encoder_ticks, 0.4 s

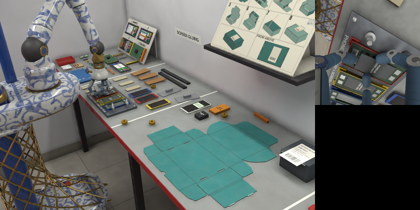R joints -37 43 -23 133 59 19 -38, 351 81 25, -6 -1 -100, 100 -2 -6, 41, tips 0 -31 134, 25 11 133, -25 12 133. Torso joints 558. Base. Camera -137 -1538 808, 40 79 -47, 87 -48 -7
1626,2536,1781,3566,2723,2263,1614,41,0,-31,134,25,11,133,-25,12,133,558,0,0,2048

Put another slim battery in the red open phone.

1626,2535,1781,3566,2723,2263,1614,43,0,-31,134,26,15,133,-26,15,133,558,0,0,2048
